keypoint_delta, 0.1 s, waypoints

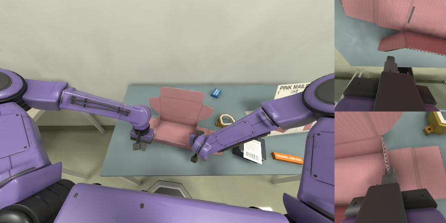R 166 593 286, 11 79 60, 98 0 -18, 2. L -116 546 203, -6 97 -24, 98 1 -21, 0. Base. Camera 614, 0 79 62, 100 0 0

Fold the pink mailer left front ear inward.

R501504503504504494496504496 L503515500506499498497499500
